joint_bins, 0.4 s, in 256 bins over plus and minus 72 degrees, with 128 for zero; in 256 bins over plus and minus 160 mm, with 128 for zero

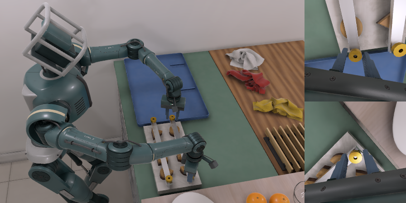R joints 99 31 -115 61 -73 77 45, 594 -265 84, 0 0 -100, -34 -94 0, 37. L joints 90 19 -96 75 -88 84 -46, 533 73 84, 0 -1 -100, -98 21 0, 37. Torso joints 386. Base. Camera 422 -1062 1239, 1 73 -68, 100 -1 0

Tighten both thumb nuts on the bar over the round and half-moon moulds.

127 129 131 128 126 129 42 86 130 128 125 128 130 127 214 86 127 128 128 128
